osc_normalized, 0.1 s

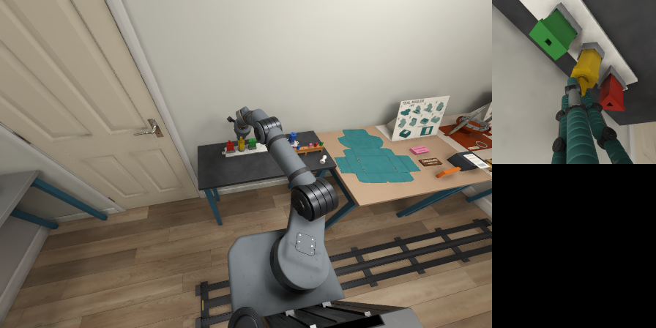R 825 57 129, 47 2 -88, -88 -3 -47, 21. Base. Head -9 52. Camera 10 156 883, 61 -10 -79, -16 -99 0

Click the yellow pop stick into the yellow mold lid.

[0.000, 0.000, 0.000, 0.000, 0.000, 0.000, 0.84, 0.000, 0.000, 0.000, 0.000, 0.000]
